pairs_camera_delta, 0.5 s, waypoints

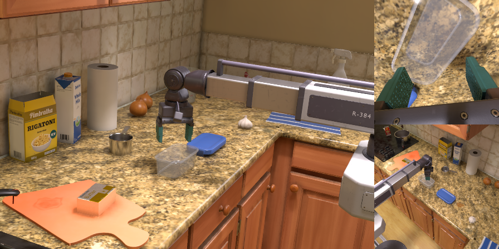R -40 37 1625, -7 95 30, -96 2 -27, 80. Base. Camera 649, 7 -95 -31

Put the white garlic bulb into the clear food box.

position x=+103 y=-46 z=+162 rotation rx=+1.9 ry=-17.6 rz=-5.9 | base forward=+0 left=+0 turn_left=+0.0
